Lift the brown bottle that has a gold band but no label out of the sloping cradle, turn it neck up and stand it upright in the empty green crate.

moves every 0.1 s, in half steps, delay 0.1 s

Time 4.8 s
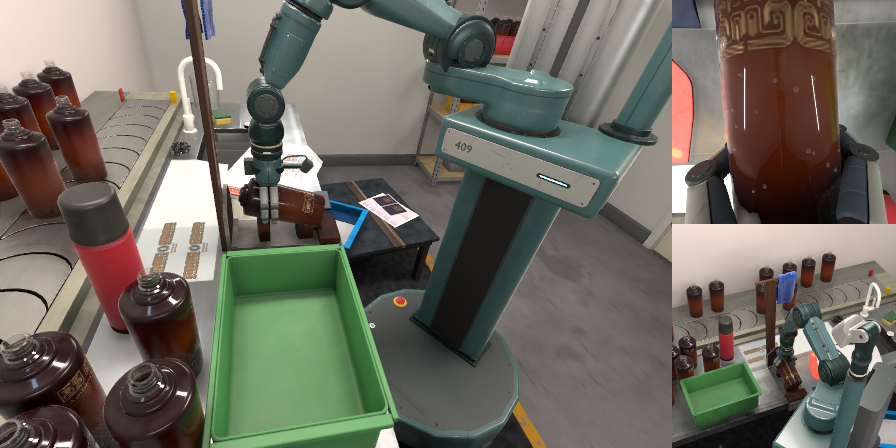C536 R474604404500600500520500402056t500463621i510534623m490533622e505499412

R510448501499500502500
R513422498499496510500
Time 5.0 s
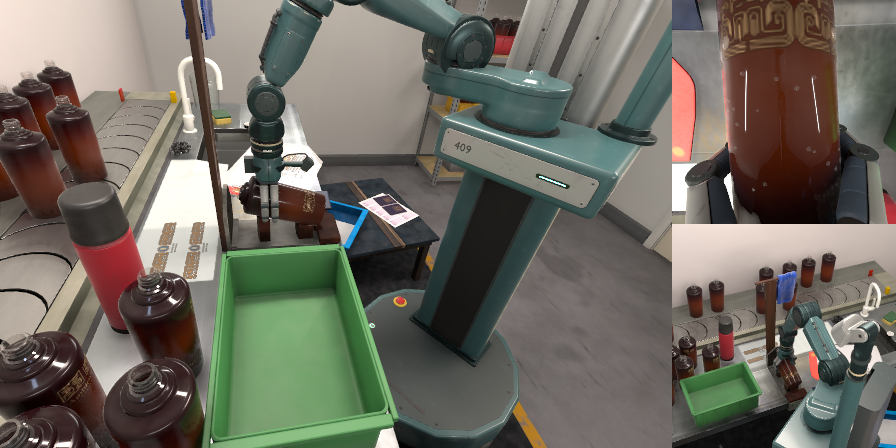C536 R474601404500600500520500402055t500463621i510534623m490532622e505498412

R518416491496494520500
R517418480494490525500
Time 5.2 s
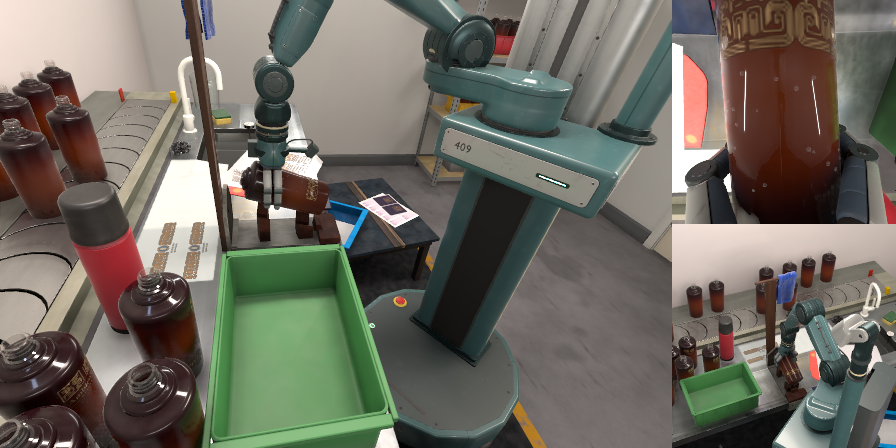C536 R475593404494600499522500402055t500463621i510534623m490532622e510491413

R518424472492486529500
R516434463490484530500
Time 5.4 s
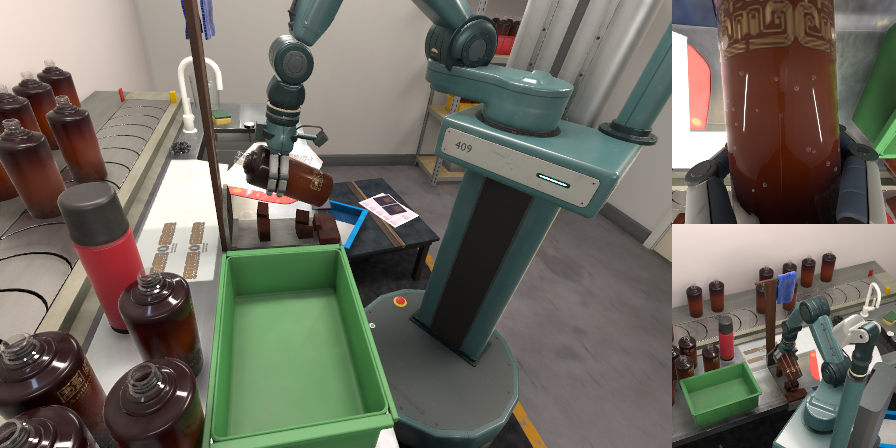C536 R477584401483598495526500403055t500463621i510534623m490532622e517483414

R516442457491482528500e558466504
R516448451491480527500e546468494
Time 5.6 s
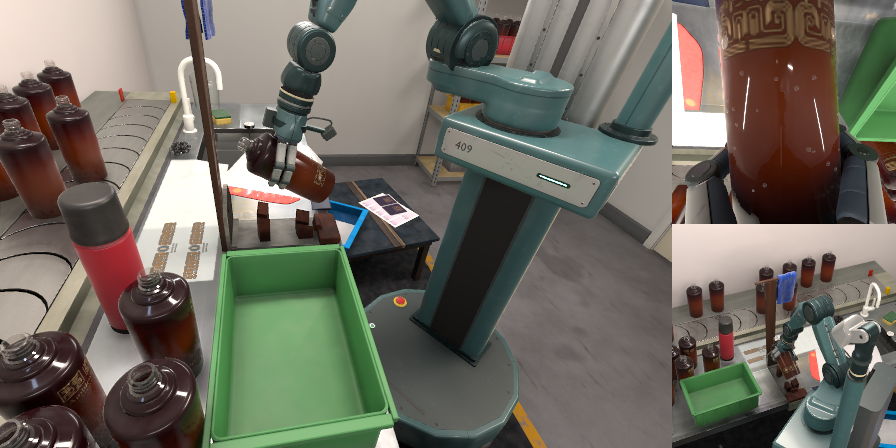C536 R478577397471595490532500405055t500463621i510534623m490532622e524477414

R518452447489480526500e531464483
R520456441487478525500e529470482
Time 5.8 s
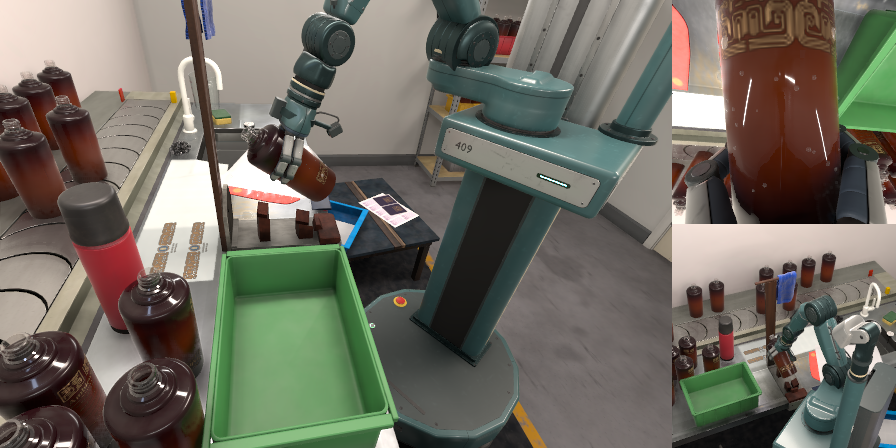C536 R479572392462591483540500408055t500463621i510534623m490532622e529473414

R518462439487478525500e529484489
R518466439486476523500e529496501
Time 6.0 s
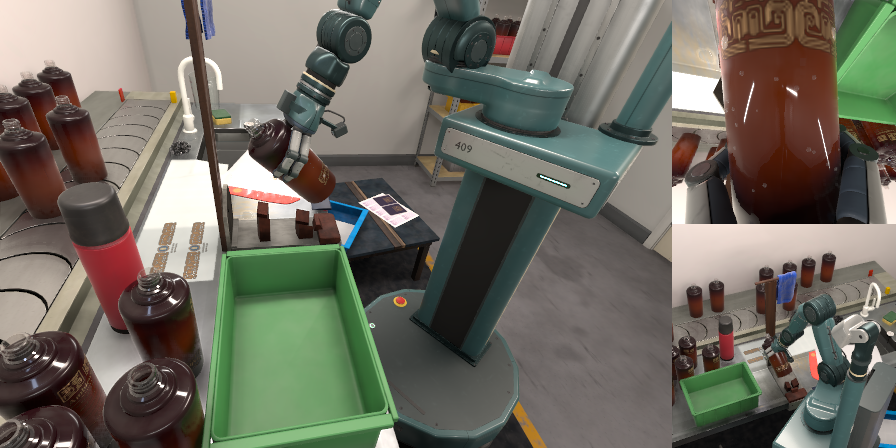C536 R481568385455586476547500412055t500463621i510534623m490532622e532469412

R519466437485474520500e524504504
R519470437483474520500e518508502
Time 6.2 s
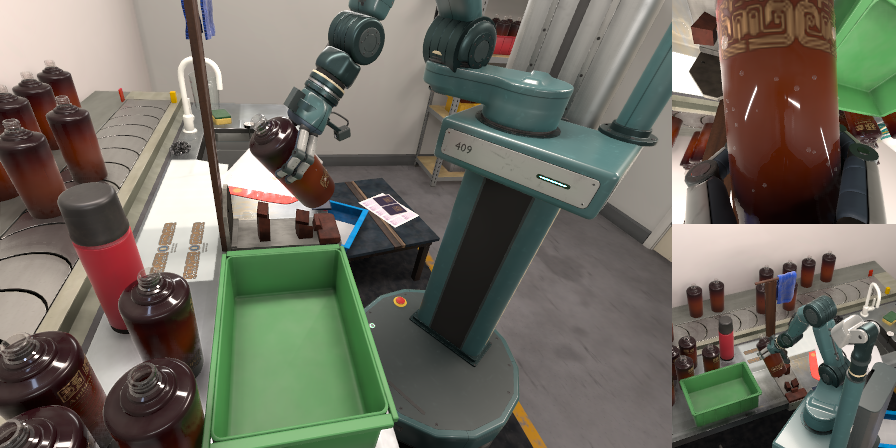C536 R482564378450580467555500417055t500463621i510534623m490532622e535469412

R518476434483474520500e510510495
R516480432484472518500e500510487
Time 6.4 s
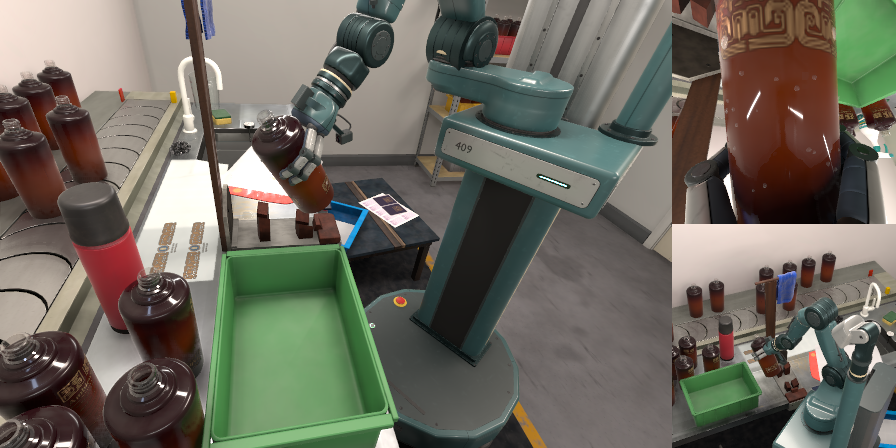C536 R484561371447573457563499423055t500463621i510534623m490532622e537469412

R516482432484472516500e495510484
R516486432482472515500e488514479
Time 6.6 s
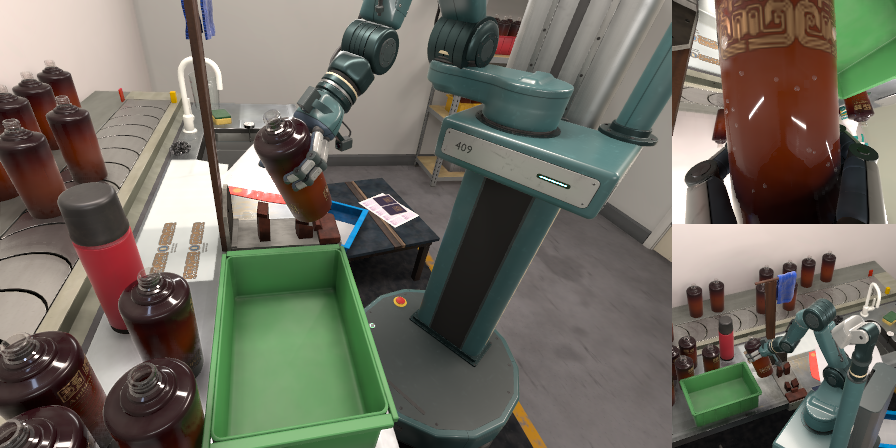C536 R485560365447568449569500428055t500463621i510534623m490532622e537471410

R514490431482470515500e482520477
R514494431481470513500
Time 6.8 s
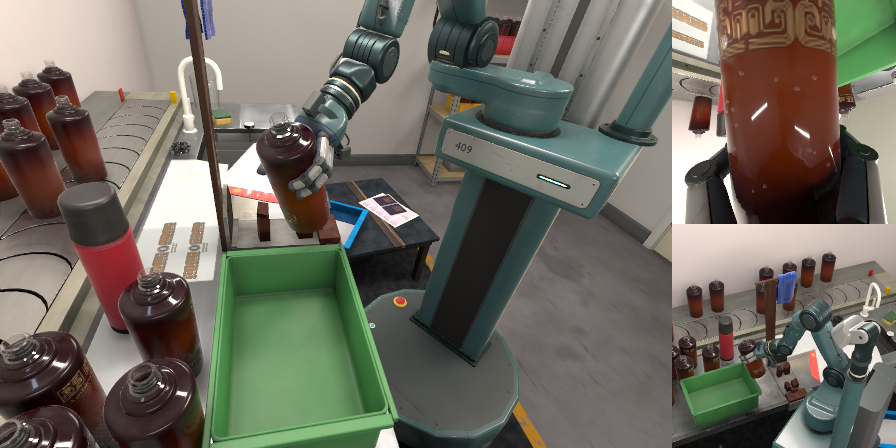C536 R487558355450559437578500438055t500463621i510534623m490532622e536472408

R516500434482470511500
R514506433482470509500
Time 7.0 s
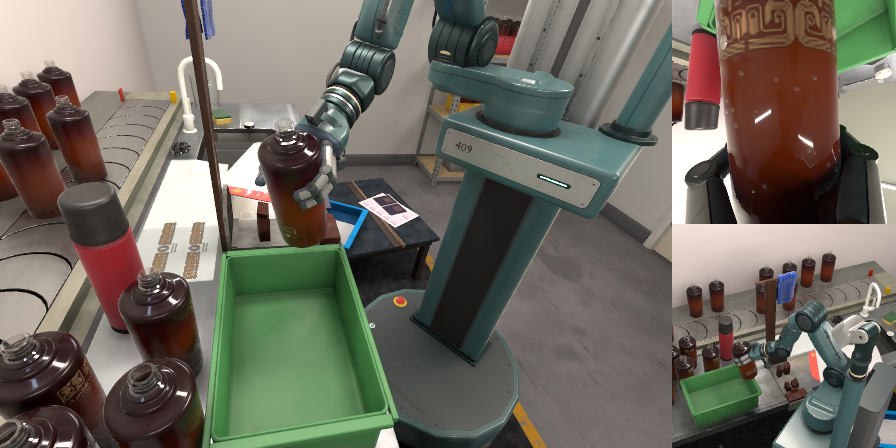C536 R489558347455552427585499447055t500463621i510534623m490532622e533475405

R514510433482470509500
R513518435480468508500
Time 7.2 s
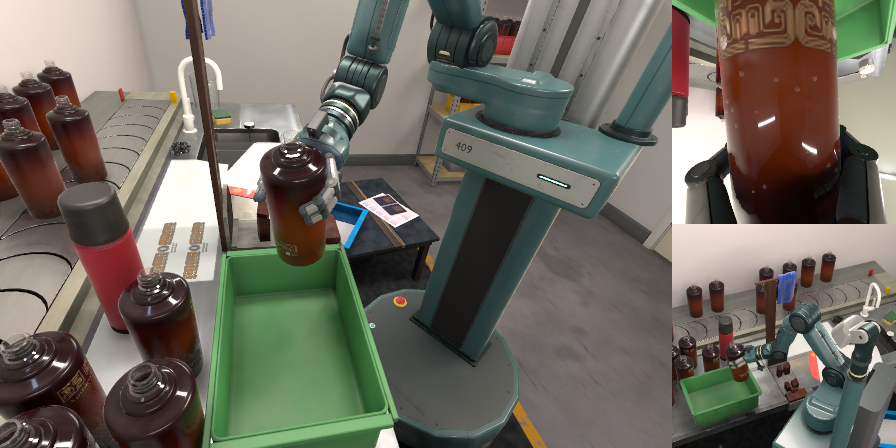C536 R490559339462545419590499457055t500463621i510534623m490532622e530479401

R513526437481468506500
R512544439484474505500
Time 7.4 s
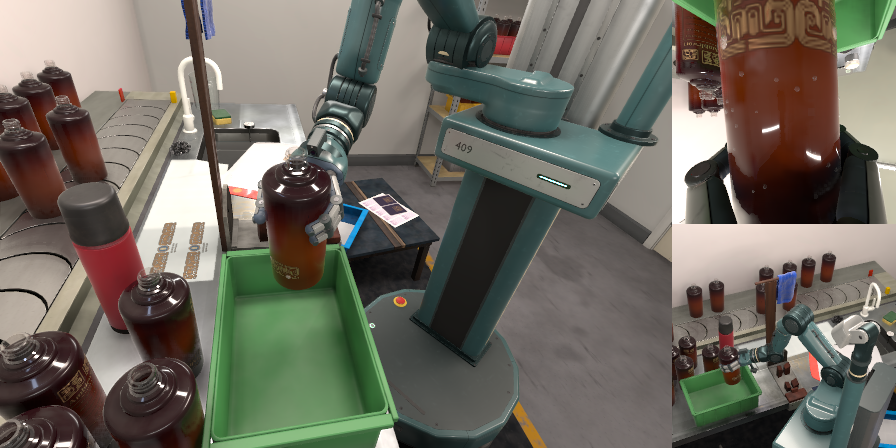C536 R492561331471537412595499469055t500463621i510534623m490532622e525485396

R513558443486478504500
R509562461493486502500
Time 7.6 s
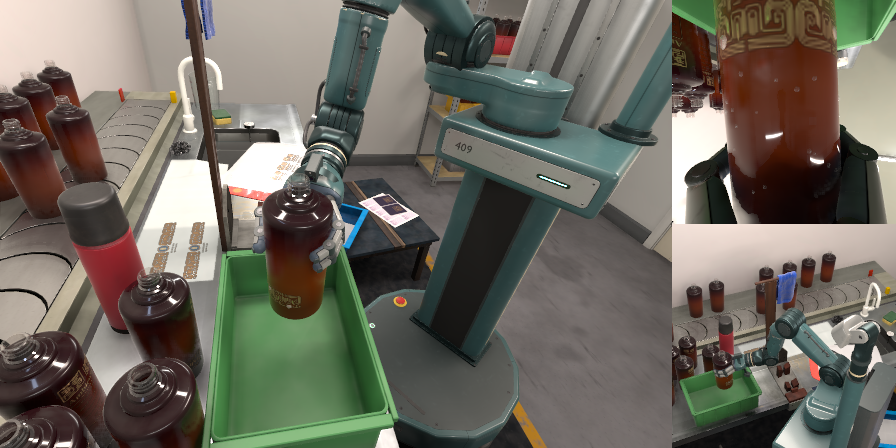C536 R493567324480531407598499478055t500463621i510534623m490531622e520492391

R506558481
R504534495
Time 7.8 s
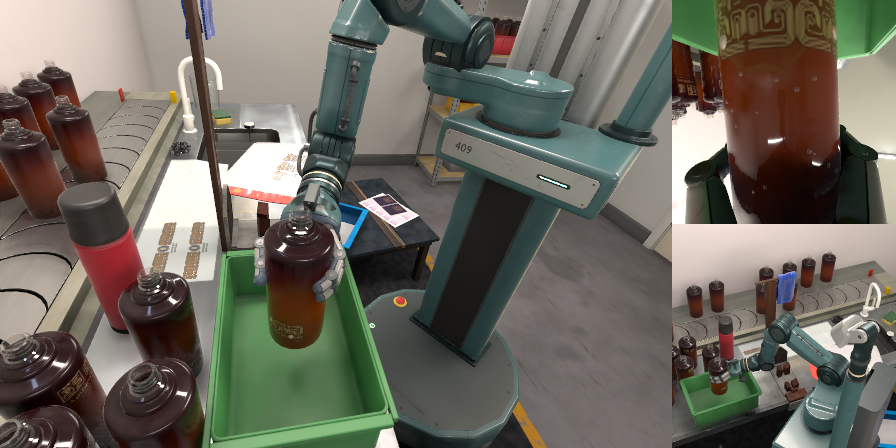C536 R494574320483529406598499482055t500463621i510534623m490531622e517501386

hold
hold
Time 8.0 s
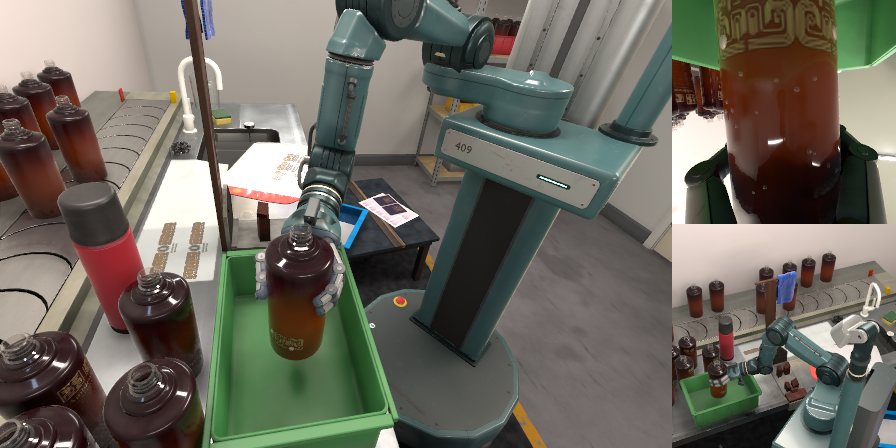C536 R494577320483529406598499482055t500463621i510534623m490531622e516505384

R501498503
R501502503
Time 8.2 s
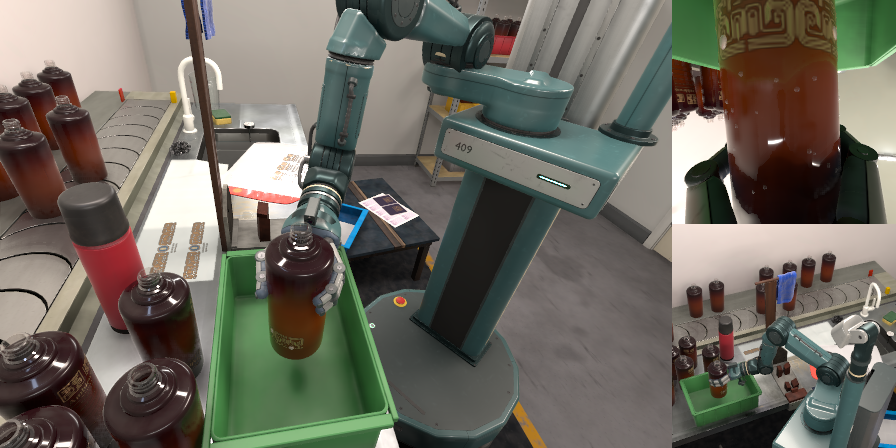C536 R494577320483529406598499482055t500463621i510534623m490531622e516505385

R502520501
R502540501
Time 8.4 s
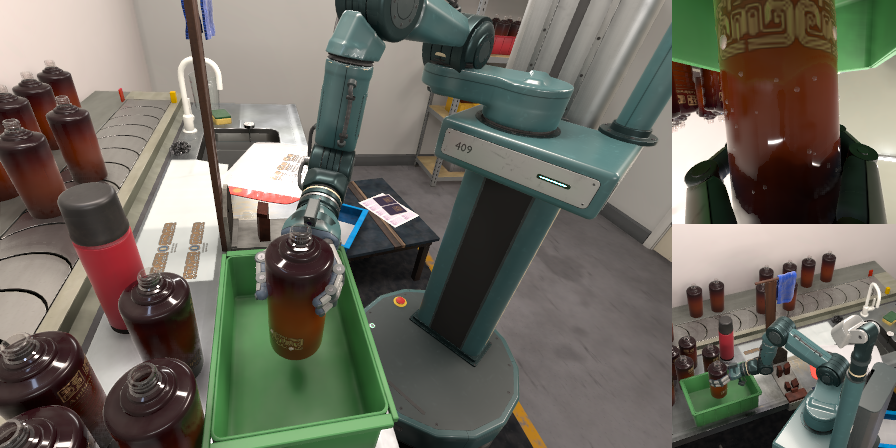C536 R494578320483529406598499482055t500463621i510534623m490531622e516505384

R502552501
R501552503
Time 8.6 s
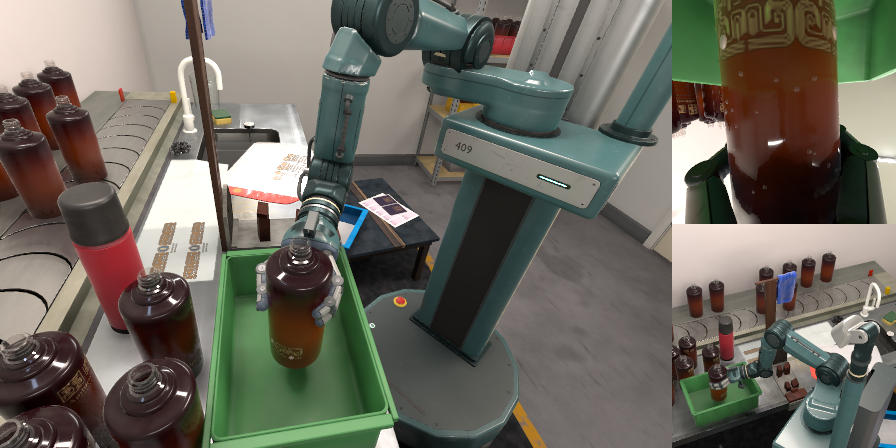C536 R494582320483529406598499482055t500463621i510534623m490531622e515510383

R501544503
R501534503
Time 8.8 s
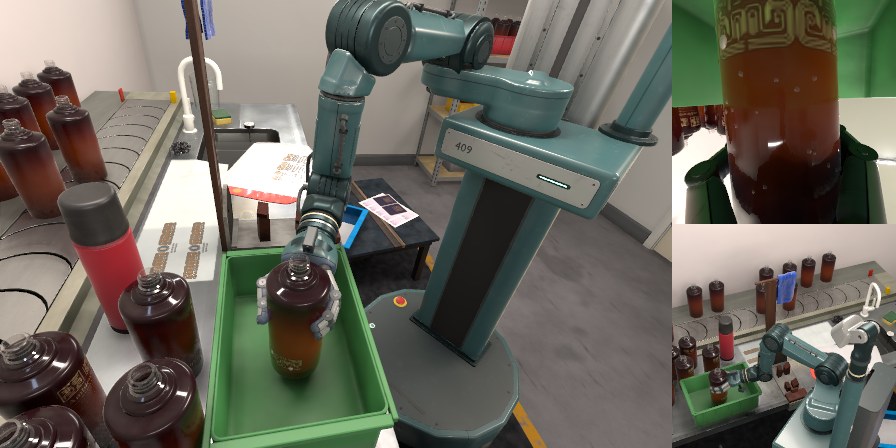C536 R494589320483529406598499482055t500463621i510534623m490531622e513516382

R501524503
R504516501
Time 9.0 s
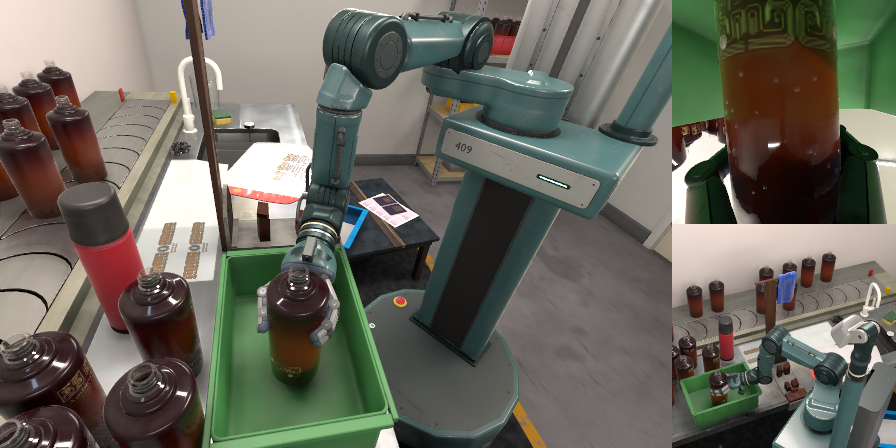C536 R494593320483529406598499482055t500463621i510534623m490531622e513520382

R502506501
hold
